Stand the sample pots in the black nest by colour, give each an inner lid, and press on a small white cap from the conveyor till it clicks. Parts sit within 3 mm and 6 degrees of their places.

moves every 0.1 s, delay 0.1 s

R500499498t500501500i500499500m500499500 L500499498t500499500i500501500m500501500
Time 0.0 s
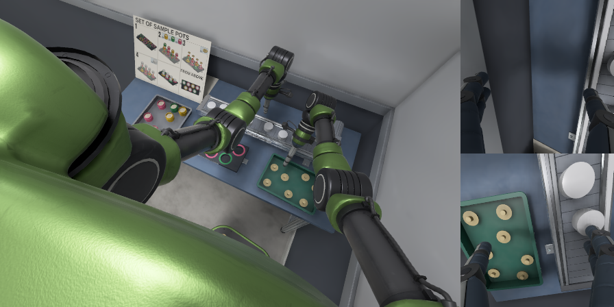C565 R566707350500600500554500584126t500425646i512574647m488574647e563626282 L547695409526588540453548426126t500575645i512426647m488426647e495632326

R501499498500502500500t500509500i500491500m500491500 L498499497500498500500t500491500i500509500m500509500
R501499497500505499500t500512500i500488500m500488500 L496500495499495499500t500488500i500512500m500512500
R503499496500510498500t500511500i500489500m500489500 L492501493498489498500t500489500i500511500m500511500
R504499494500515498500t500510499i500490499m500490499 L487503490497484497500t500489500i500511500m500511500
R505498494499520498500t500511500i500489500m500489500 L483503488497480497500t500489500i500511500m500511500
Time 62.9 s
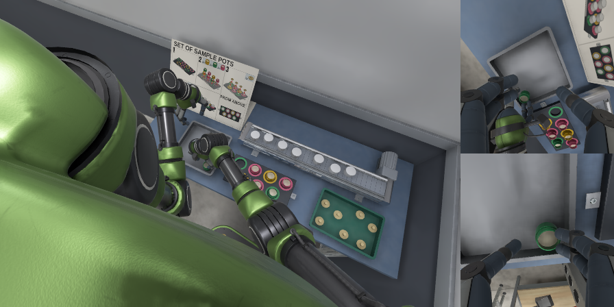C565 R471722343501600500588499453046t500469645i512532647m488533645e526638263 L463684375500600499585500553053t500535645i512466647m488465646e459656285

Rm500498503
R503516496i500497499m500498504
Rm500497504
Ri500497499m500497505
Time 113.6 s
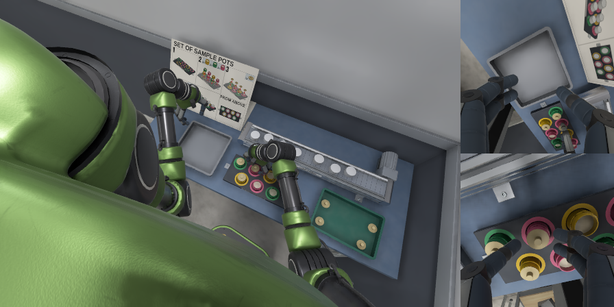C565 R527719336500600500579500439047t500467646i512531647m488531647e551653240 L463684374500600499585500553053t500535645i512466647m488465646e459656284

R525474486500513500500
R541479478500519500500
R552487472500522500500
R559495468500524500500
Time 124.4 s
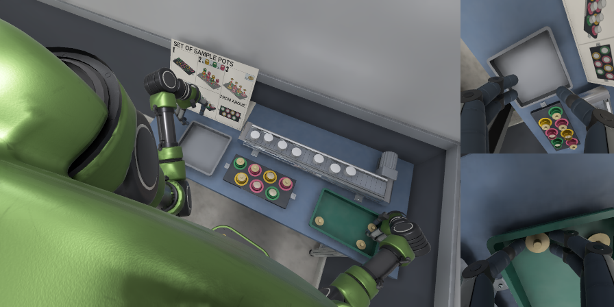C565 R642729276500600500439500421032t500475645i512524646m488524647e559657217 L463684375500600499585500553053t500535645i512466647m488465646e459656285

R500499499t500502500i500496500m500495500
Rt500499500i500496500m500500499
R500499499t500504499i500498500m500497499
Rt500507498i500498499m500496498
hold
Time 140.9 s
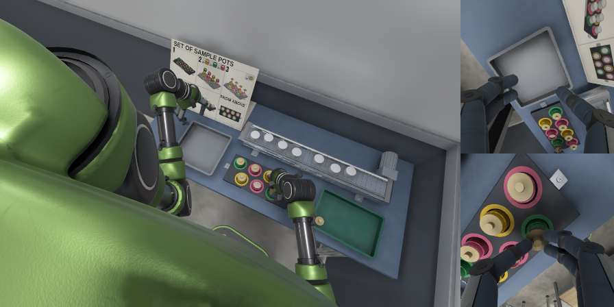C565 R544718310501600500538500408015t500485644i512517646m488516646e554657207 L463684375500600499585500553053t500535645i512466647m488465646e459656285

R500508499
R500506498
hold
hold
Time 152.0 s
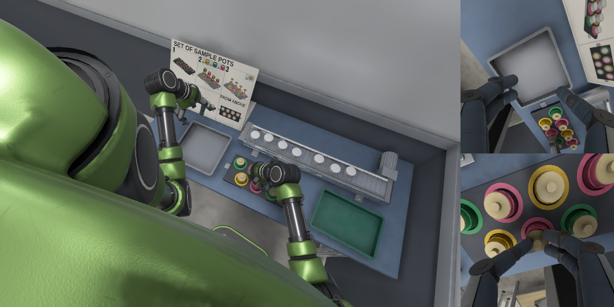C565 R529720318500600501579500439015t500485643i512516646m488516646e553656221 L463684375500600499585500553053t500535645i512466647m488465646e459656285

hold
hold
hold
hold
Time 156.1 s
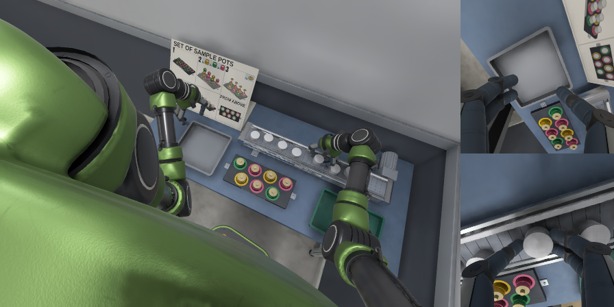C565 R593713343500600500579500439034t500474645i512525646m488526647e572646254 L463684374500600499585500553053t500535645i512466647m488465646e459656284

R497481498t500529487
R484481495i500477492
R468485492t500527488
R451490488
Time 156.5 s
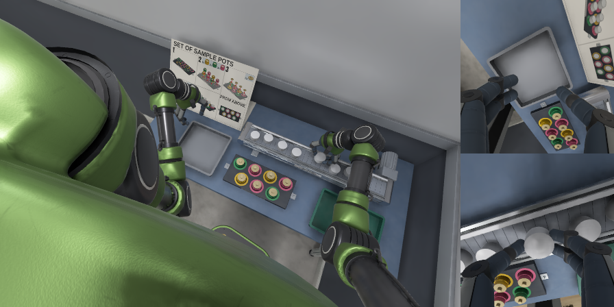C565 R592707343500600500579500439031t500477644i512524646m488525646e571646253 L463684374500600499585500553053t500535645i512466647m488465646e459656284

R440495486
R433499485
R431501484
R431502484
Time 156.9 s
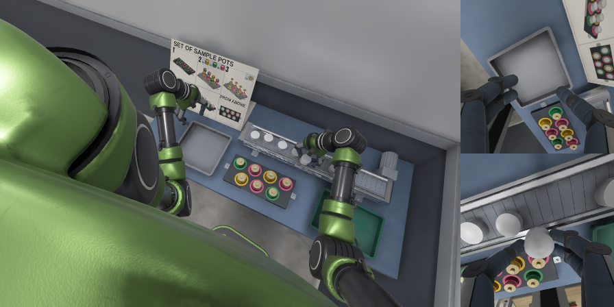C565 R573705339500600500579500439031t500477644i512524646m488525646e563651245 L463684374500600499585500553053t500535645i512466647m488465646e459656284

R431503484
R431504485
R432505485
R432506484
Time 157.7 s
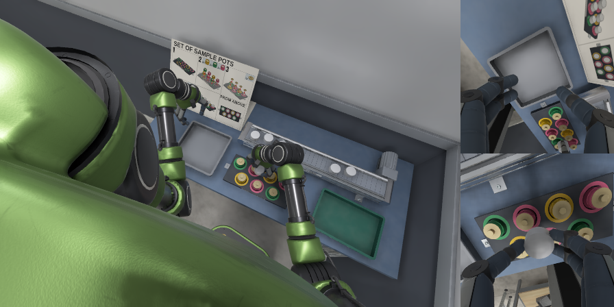C565 R526708329500600500579499439031t500477644i512524646m488525646e551655232 L463684375500600499585500553053t500535645i512466647m488465646e459656285

R467513492
R484509495
hold
R499501498i500476491m500475491
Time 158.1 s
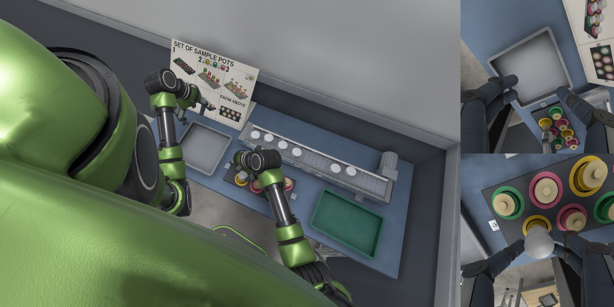C565 R513713326500600500579500439031t500477644i512524646m488525646e549655232 L463684375500600499585500553053t500535645i512466647m488465646e460656285

hold
hold
hold
R500508499
R500516499
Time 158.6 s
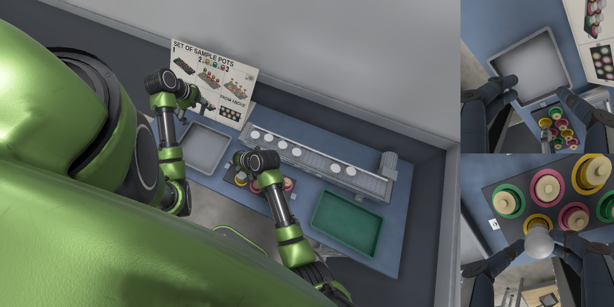C565 R512713326500600500579500439031t500477644i512524646m488525646e549655232 L463684375500600499585500553053t500535645i512466647m488465646e459656285

R500519499
R500517499
R500515499
R500514498
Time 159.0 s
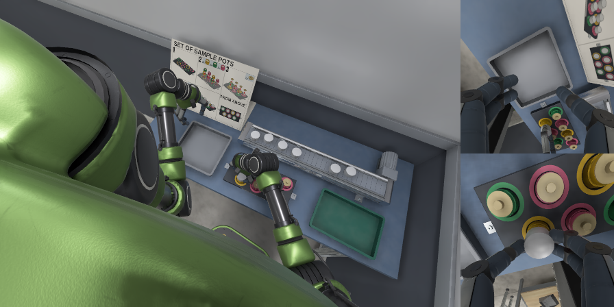C565 R512719326500600500579500439031t500477644i512524646m488525646e549655232 L463684375500600499585500553053t500535645i512466647m488465646e459656284

R500513499
R501512499
R501514498t500526489
R501515498t500527488i500477492m500476492
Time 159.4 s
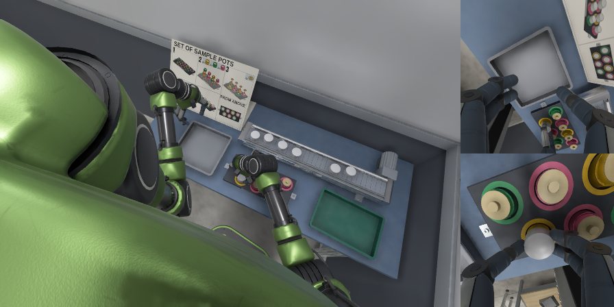C565 R512722327500600500579500439031t500477644i512524646m488525646e549655233 L463684375500600499585500553053t500535645i512466647m488465646e459656285

hold
R501513498
R501507497
R502501497
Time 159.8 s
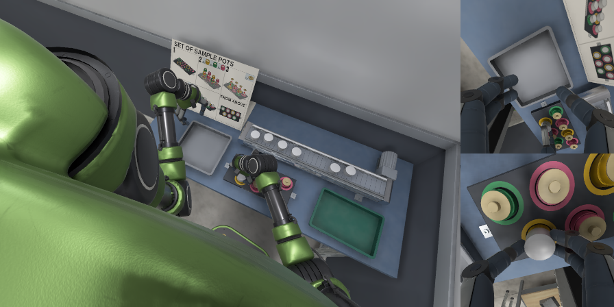C565 R512723328500600501579500439030t500478643i512525645m488526645e549655235 L463684375500600500585500553053t500535645i512466647m488465646e459656286

R502501497
R501501498500500500500
hold
hold
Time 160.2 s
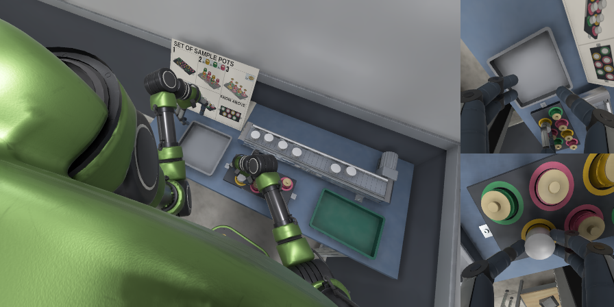C565 R512722326500600500579500439031t500478643i512525645m488526646e549655233 L463684375500600499585500553053t500535645i512466647m488465646e459656285

hold
hold
R501501498t500514495i500488497m500487497
R501500498t500501500i500499500m500499500
Rt500499500i500501500m500501500
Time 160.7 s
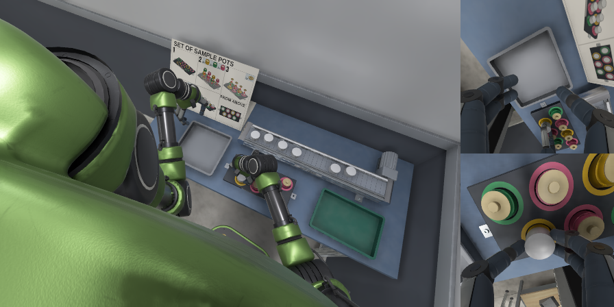C565 R512722326500600500579500439031t500477643i512525646m488526646e549655233 L463684375500600499585500553053t500535645i512466647m488465646e459656285

R501499498t500498500i500503500m500503500
Rt500497500i500504500m500504500
R500496498t500492500i500508500m500508500
R500488498t500489501
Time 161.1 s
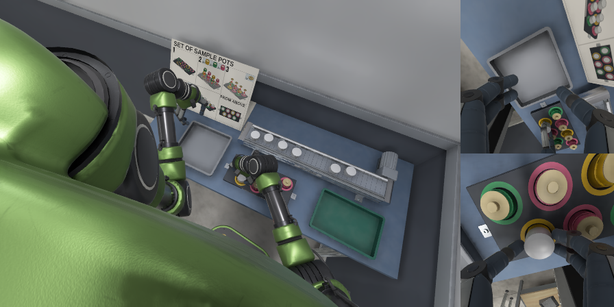C565 R512722326500600500579500439038t500474644i512529646m488529646e549655232 L463684375500600499585500553053t500535645i512466647m488465646e459656285

R501479500t500491501
R506474506i500503501
R513473516500501500500t500498501
R523475530500502500500
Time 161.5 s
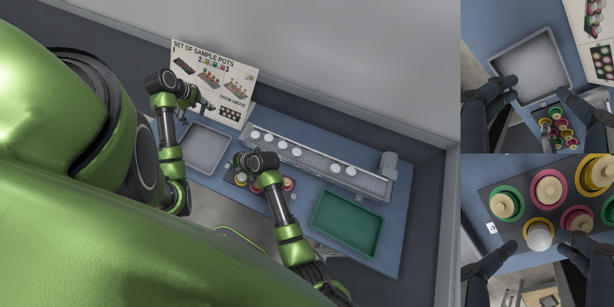C565 R513716327500600500579500439054t500464645i512535646m488535646e549655232 L463684375500600499585500553053t500535645i512466647m488465646e459656285

R532478543500503500500
R539484551500503500500
R541487554500503500500
R542490555500503500500
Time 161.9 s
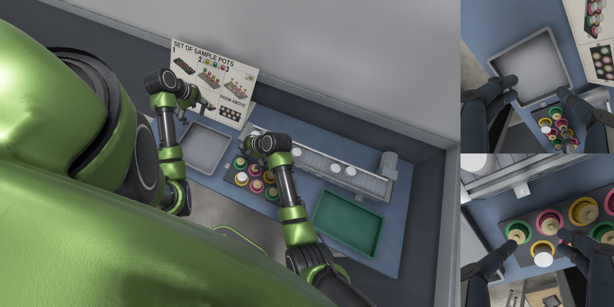C565 R524709342500600500577500436055t500463645i512536647m488535646e549652243 L463684375500600499585500553053t500535645i512466647m488465646e459656285

R541492554500503500500
R538494549501503499500
R533495542501503499500
R524496530
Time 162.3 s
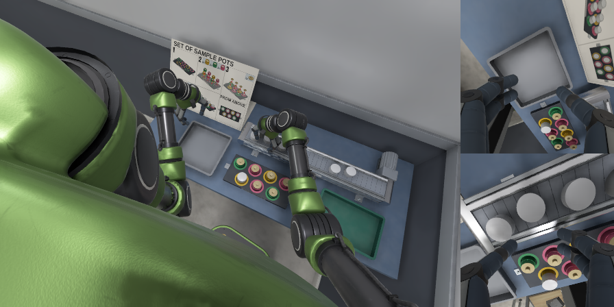C565 R537707360500600500575500434055t500463645i512536647m488535646e552644260 L463684374500600499585500553053t500535645i512466647m488465646e459656284

R516497520
R509498509
hold
hold
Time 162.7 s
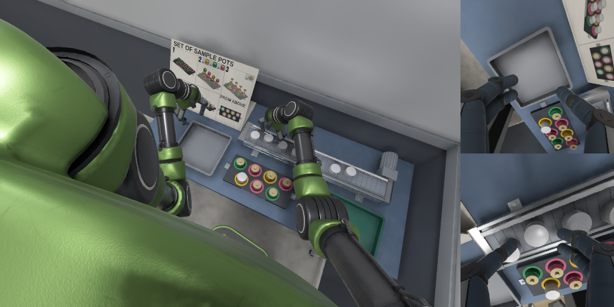C565 R542706367500600500574500433055t500463645i512536647m488535646e554638269 L463684374500600499585500553053t500535645i512466647m488465646e459656284

hold
R499509499t500504500i500496500m500496501
R498518500500501501500t500505500i500495500
R498520500t500505500i500495500m500495500
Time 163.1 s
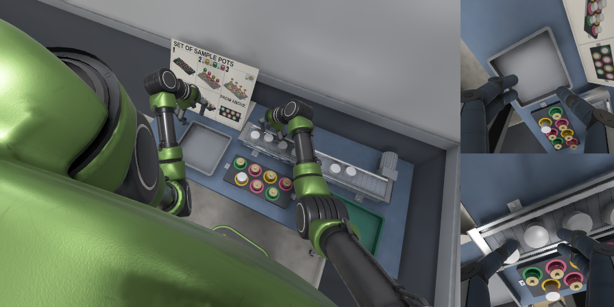C565 R542707368500600500574500433052t500465645i512534647m488534646e554638270 L463684374500600499585500553053t500535645i512466647m488465646e459656284

R499515499t500505500i500495500m500495500
R500508498t500505500i500495500m500495500
Rt500505500i500495500m500495500
Rt500505500i500495500m500495500
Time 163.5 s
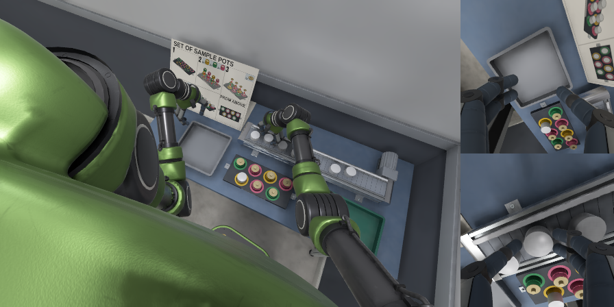C565 R542713368500600500573500432041t500471645i512528647m488528647e554637271 L463684374500600499585500553053t500535645i512466647m488465646e459656284

Rt500505500i500495500m500495500
Rt500501500i500494500m500495500
Rt500506499i500495499m500496499
R500495499t500517494i500487496m500487496
R500491499t500529487i500480492m500480492
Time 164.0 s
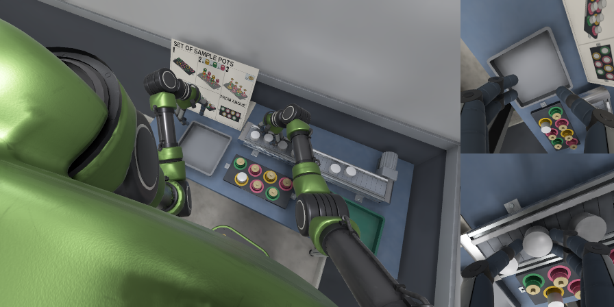C565 R542713368500600500573500432035t500473646i512524647m488525647e554637271 L463684374500600499585500553053t500535645i512466647m488465646e459656284

R500485499t500531486i500477491m500477492
R501481497i500476490m500476491
R501481492i500475491m500475491
R501484483
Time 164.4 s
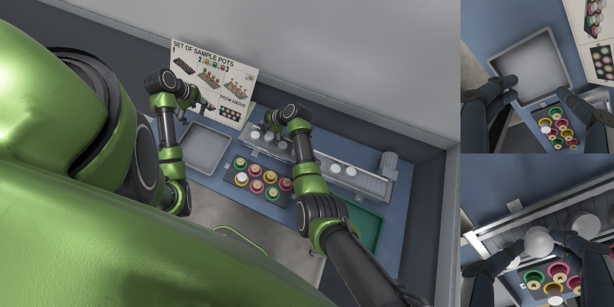C565 R542709368500600500573500432031t500476644i512524647m488525646e554638270 L463684374500600499585500553053t500535645i512466647m488465646e459656284

R501490469
R502494456
R503499444
R503501436
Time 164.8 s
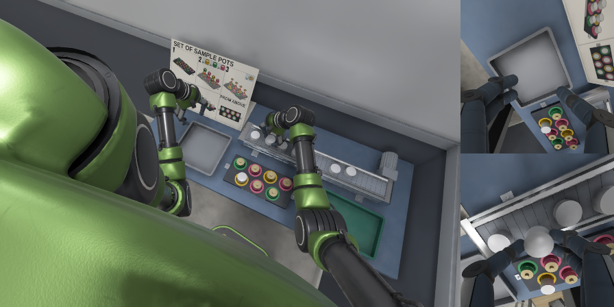C565 R542705359500600500573501432031t500476644i512524647m488524646e554644260 L463684374500600499585500553053t500535645i512466647m488465646e459656284

R503504431
R503506429
R503508429
R503509430
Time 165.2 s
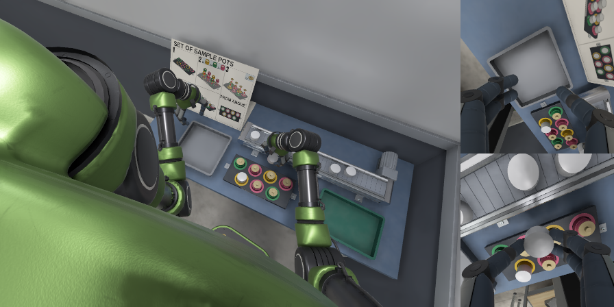C565 R543706338500600501573501432031t500476644i512524647m488524646e554653239 L463684374500600499585500553053t500535645i512466647m488465646e459656284

R502512437
R502514446
R501514462
R501513477
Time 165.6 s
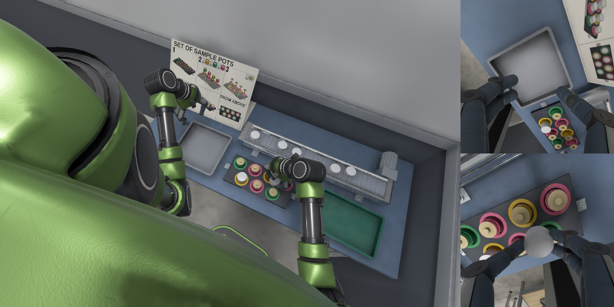C565 R544710316500600501573501432031t500476644i512524647m488524646e554657217 L463684375500600499585500553053t500535645i512466647m488465646e459656285

R500509489
hold
R500501498
hold
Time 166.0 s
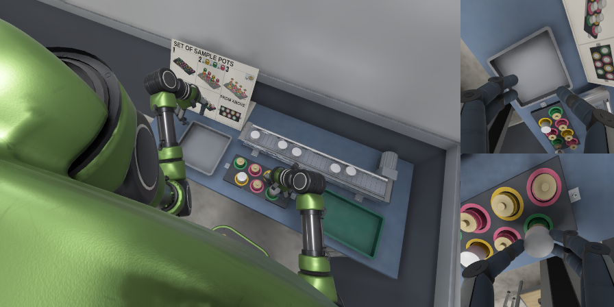C565 R544713310500600500573500432031t500476644i512524647m488524646e554657212 L463684375500600499585500553053t500535645i512466647m488465646e459656285

hold
hold
hold
R500507499
R501515499
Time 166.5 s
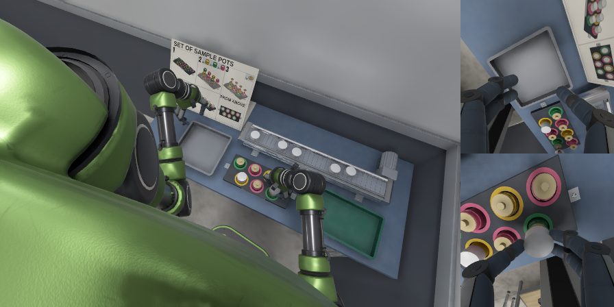C565 R544713310500600500573500432031t500476644i512524647m488524646e554657212 L463684375500600499585500553053t500535645i512466647m488465646e459656285

R501519499t500528488i500475490
R500517498
R500515499
R500514498
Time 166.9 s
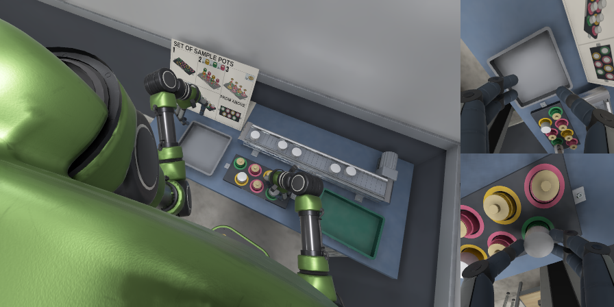C565 R544719310500600500573500432031t500476644i512524647m488524646e554657212 L463684375500600499585500553053t500535645i512466647m488465646e459656285

R500514499
R500513499
R500514498
R500514498
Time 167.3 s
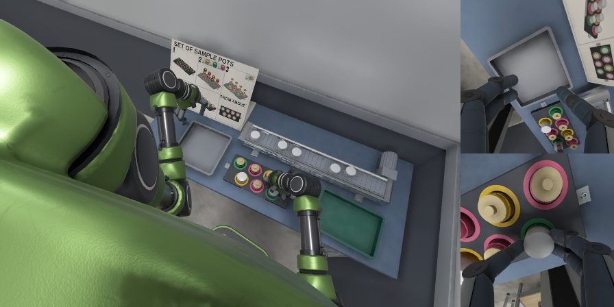C565 R545722311500600500573501432031t500476644i512524646m488524646e554657213 L463684375500600499585500553053t500535645i512466647m488465646e459656285

R500514498
R500513498
R501507498
R501501498
R501501498
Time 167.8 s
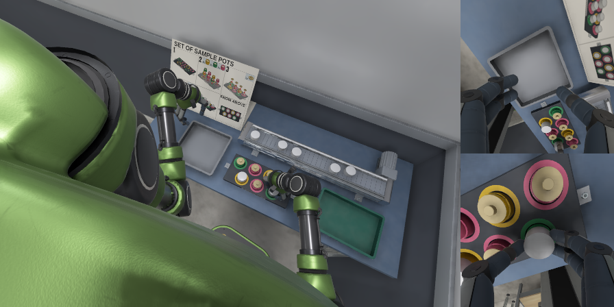C565 R545722311500600500573500432031t500477644i512524645m488525646e554657214 L463684375500600500585500553053t500535645i512466647m488465646e460656286

R500501498
R500501498500500500500
hold
hold
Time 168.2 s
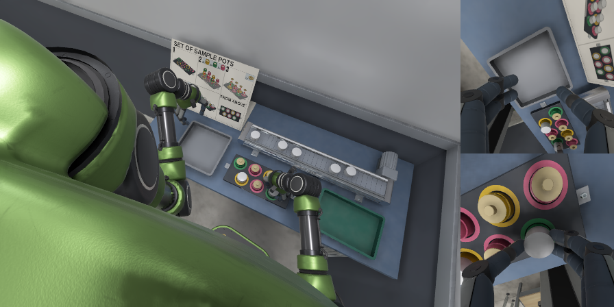C565 R545722310500600500573500432031t500477644i512524646m488525646e554657213 L463684375500600499585500553053t500535645i512466647m488465646e459656285

Rt500522492i500481495m500482495
R500500498t500508498i500493499m500493499
Rt500499500i500501500m500501500
R500499498t500498500i500502500m500502500
Rt500497500i500503500m500503500
R500497499t500497500i500504500m500504500
R500489499t500490500i500509500m500508500
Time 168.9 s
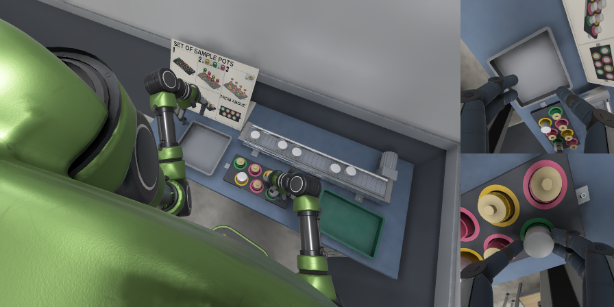C565 R544722310500600500573500432037t500473644i512527646m488528646e554657212 L463684375500600499585500553053t500535645i512466647m488465646e459656285

R502480499t500491501i500507500
R513474502
R527474505
R544477510i500501500
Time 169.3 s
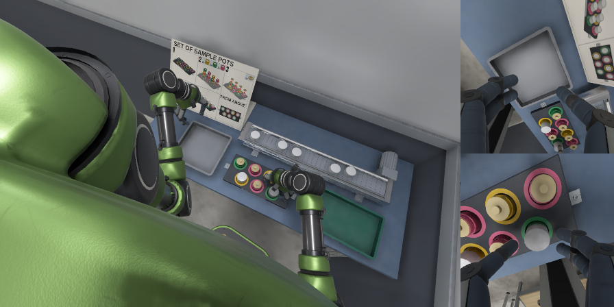C565 R547715311500600500573500432053t500464645i512534646m488534646e554657212 L463684375500600499585500553053t500535645i512466647m488465646e459656285

R557482513
R565487514
R568490515
R569491515
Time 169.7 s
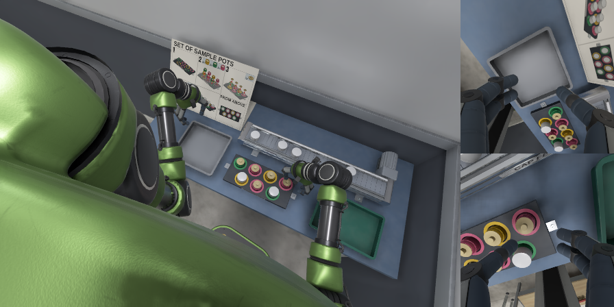C565 R566710315499600500573500432054t500464645i512535646m488535646e555657219 L463684375500600499585500553053t500535645i512466647m488465646e459656285

R569493515
R569494514
R568495514
R568495515
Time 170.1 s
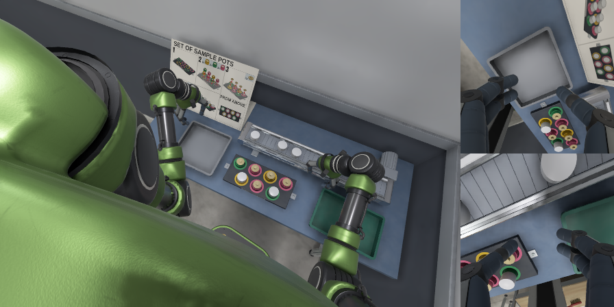C565 R589707321499600500574501432054t500464645i512535646m488535646e562655231 L463684375500600499585500553053t500535645i512466647m488465646e459656285

R568496515
R567496515
R563497513
R550497510
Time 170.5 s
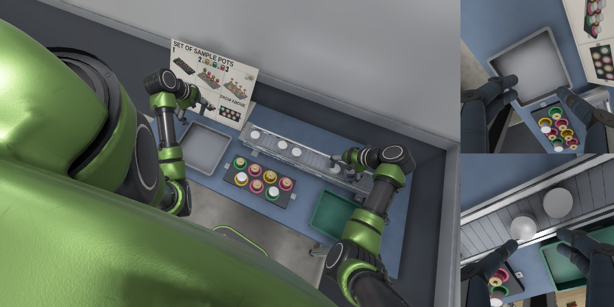C565 R612706327499600500573500432054t500464645i512535646m488535646e573650243 L463684374500600499585500553053t500535645i512466647m488465646e459656284

R535497507
R518498503
hold
hold
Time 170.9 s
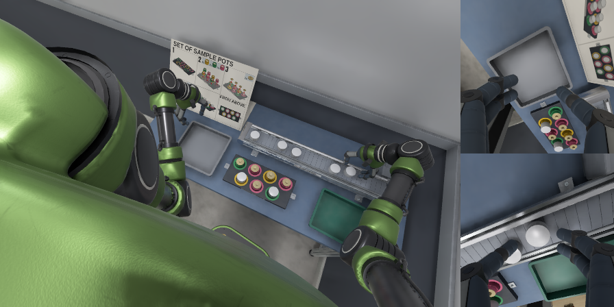C565 R623706329499600500574500432054t500464645i512535646m488535646e582644250 L463684374500600499585500553053t500535645i512466647m488465646e459656284

R500499499
hold
hold
R500509499t500505500i500495500m500496500
R499518499
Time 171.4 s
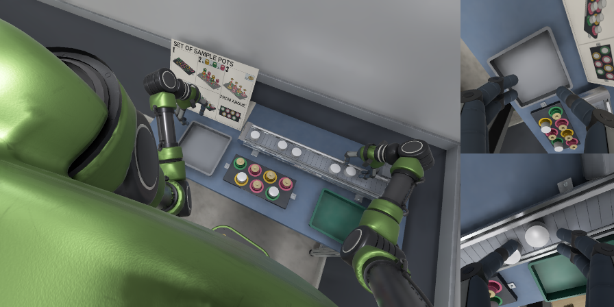C565 R624706329500600500573500432054t500464645i512535646m488535646e583644250 L463684374500600499585500553053t500535645i512466647m488465646e459656284

R499521499t500505500m500495500
R499516499t500505500i500496500m500496500
R499509499t500505500i500496500m500496500
Rt500505500i500496500m500496500
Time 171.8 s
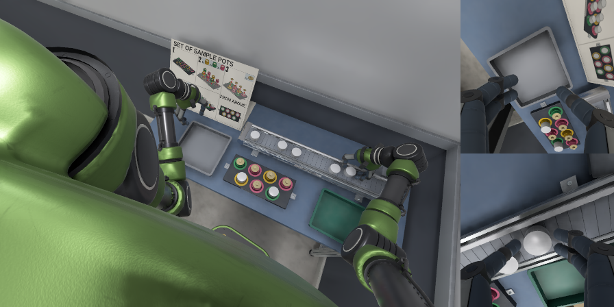C565 R624712329500600500573500432044t500469645i512530646m488530646e583644251 L463684374500600499585500553053t500535645i512466647m488465646e459656284

Rt500505500i500496500m500496500
Rt500505500i500496500m500496500
Rt500501500i500496500m500501500
R500498499t500501499i500500501m500499500
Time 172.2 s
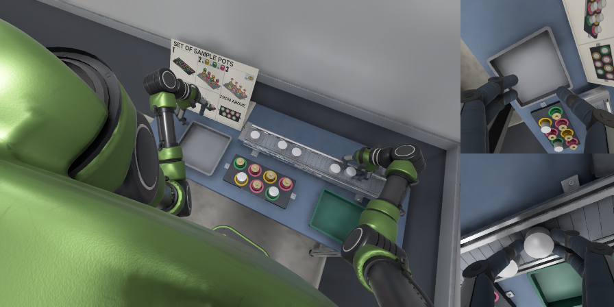C565 R624713329500600500573500432035t500474646i512526646m488527646e583644251 L463684374500600499585500553053t500535645i512466647m488465646e459656284

R500495499t500512496i500492498m500491498
R500491499t500524491i500483495m500482495
R500485499t500530486i500476491m500476492
R498481499t500528487
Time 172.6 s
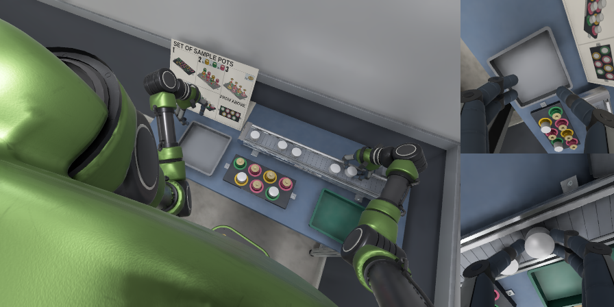C565 R624711329500600500573500432032t500477644i512525647m488527646e583644250 L463684374500600499585500553053t500535645i512466647m488465646e459656284

R488479500i500475491m500475492
R475482502m500474491
R456487504
R442493507500499500500
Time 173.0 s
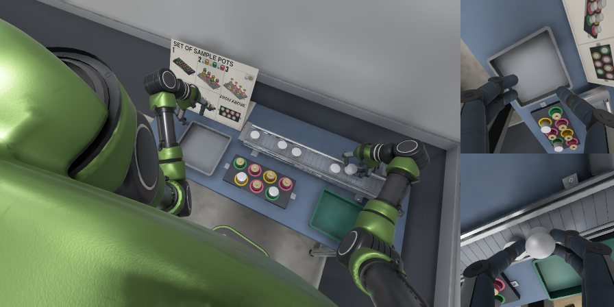C565 R619705330500600500573500432031t500478644i512525647m488527646e580645249 L463684374500600499585500553053t500535645i512466647m488465646e459656284

R433498508
R430500508
R430502508
R430504508
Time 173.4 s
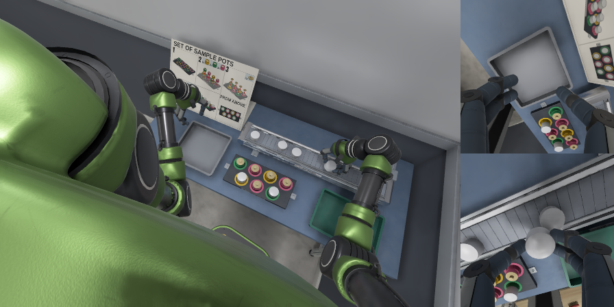C565 R597704333501600500574499433031t500478644i512525647m488527646e571650245 L463684374500600499585500553053t500535645i512466647m488465646e459656284

R430505508
R430506508
R431506508
R431507508
